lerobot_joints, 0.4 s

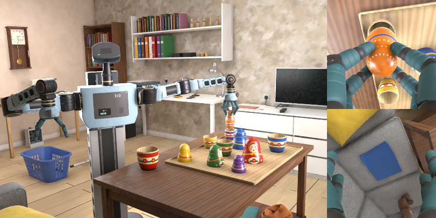R joints 88 78 -66 116 -80 110 130, 391 -337 995, 0 0 -100, 0 100 0, 112, tips 19 -66 131, 19 66 131, -19 66 131, -19 -66 131. L joints 78 112 -72 49 -91 98 -43, 107 780 942, 0 -1 -100, 94 35 0, 19, tips 18 18 130, 19 -17 130, -19 -18 131, -19 18 131. Torso joints 609. Base. Camera 1888 -380 1339, -92 36 -17, 37 93 -3
{"right_j1.pos": 88.4, "right_j2.pos": 77.7, "right_j3.pos": -66.3, "right_j4.pos": 115.9, "right_j5.pos": -80.2, "right_j6.pos": 110.1, "right_j7.pos": 129.8, "right_grip.pos": 100, "right_thumb_x.pos": 18.6, "right_thumb_y.pos": -65.9, "right_thumb_z.pos": 131.2, "right_index_x.pos": 18.6, "right_index_y.pos": 65.7, "right_index_z.pos": 131.2, "right_middle_x.pos": -18.6, "right_middle_y.pos": 65.7, "right_middle_z.pos": 131.2, "right_ring_x.pos": -18.6, "right_ring_y.pos": -65.7, "right_ring_z.pos": 131.2, "left_j1.pos": 77.9, "left_j2.pos": 112.3, "left_j3.pos": -72.4, "left_j4.pos": 48.7, "left_j5.pos": -90.5, "left_j6.pos": 98.0, "left_j7.pos": -42.5, "left_grip.pos": 17, "left_thumb_x.pos": 18.4, "left_thumb_y.pos": 18.4, "left_thumb_z.pos": 130.2, "left_index_x.pos": 18.6, "left_index_y.pos": -16.5, "left_index_z.pos": 130.5, "left_middle_x.pos": -18.6, "left_middle_y.pos": -17.7, "left_middle_z.pos": 131.0, "left_ring_x.pos": -18.6, "left_ring_y.pos": 18.4, "left_ring_z.pos": 130.7, "t1.pos": 609.5, "forward.pos": 0.0, "left.pos": 0.0, "turn_left.pos": 0.0}

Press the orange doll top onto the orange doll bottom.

{"right_j1.pos": 88.4, "right_j2.pos": 77.7, "right_j3.pos": -66.3, "right_j4.pos": 115.9, "right_j5.pos": -80.2, "right_j6.pos": 110.0, "right_j7.pos": 129.8, "right_grip.pos": 100, "right_thumb_x.pos": 18.6, "right_thumb_y.pos": -65.8, "right_thumb_z.pos": 131.2, "right_index_x.pos": 18.6, "right_index_y.pos": 65.7, "right_index_z.pos": 131.2, "right_middle_x.pos": -18.6, "right_middle_y.pos": 65.7, "right_middle_z.pos": 131.2, "right_ring_x.pos": -18.6, "right_ring_y.pos": -65.7, "right_ring_z.pos": 131.2, "left_j1.pos": 81.3, "left_j2.pos": 113.6, "left_j3.pos": -82.6, "left_j4.pos": 51.1, "left_j5.pos": -86.7, "left_j6.pos": 91.9, "left_j7.pos": -41.8, "left_grip.pos": 4, "left_thumb_x.pos": 17.4, "left_thumb_y.pos": 4.3, "left_thumb_z.pos": 124.9, "left_index_x.pos": 21.6, "left_index_y.pos": 5.8, "left_index_z.pos": 120.1, "left_middle_x.pos": -15.6, "left_middle_y.pos": 6.5, "left_middle_z.pos": 119.7, "left_ring_x.pos": -15.6, "left_ring_y.pos": -4.7, "left_ring_z.pos": 120.2, "t1.pos": 609.5, "forward.pos": -0.1, "left.pos": 0.1, "turn_left.pos": 0.0}
